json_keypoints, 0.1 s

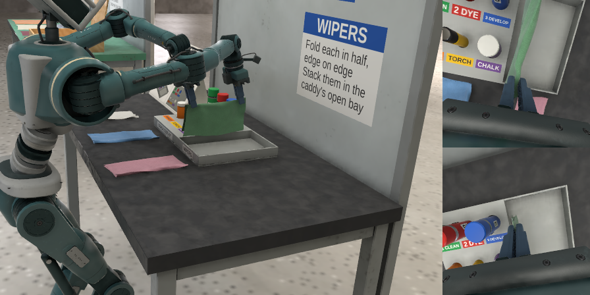R 662 -69 1030, 27 -3 -96, -13 -99 0, 2. L 479 -42 1031, 28 -3 -96, -14 -99 -1, 9. Base. Camera -384 -1499 1500, 53 78 -35, 84 -55 5
{"right": {"points": [629.7, -65.0, 1146.0, 663.2, -57.6, 1030.4, 660.4, -79.8, 1030.4]}, "left": {"points": [446.2, -38.0, 1145.9, 477.3, -55.7, 1030.5, 481.2, -27.4, 1030.7]}, "base": [0.0, 0.0, 0.000]}

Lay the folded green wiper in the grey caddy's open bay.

{"right": {"points": [643.6, -67.0, 1135.2, 677.9, -60.4, 1019.9, 675.3, -80.2, 1019.7]}, "left": {"points": [459.8, -39.2, 1135.6, 491.4, -56.2, 1020.3, 495.1, -29.7, 1020.5]}, "base": [-0.1, -0.1, 0.000]}
